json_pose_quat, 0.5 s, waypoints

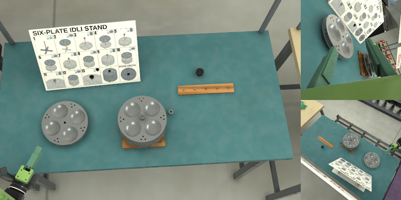R 908 96 106, 83 53 -17, 26 -10 96, 60. Base. Camera 1049 -409 1497, 22 28 -93, 79 -61 1
{"arm": {"position": [0.908, 0.096, 0.106], "rotation": [0.244, 0.440, 0.624, 0.598], "gripper": 0.060}, "base": [0.000, 0.000, 0.000]}

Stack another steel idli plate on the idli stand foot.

{"arm": {"position": [0.925, 0.080, 0.095], "rotation": [0.322, 0.341, 0.642, 0.607]}}
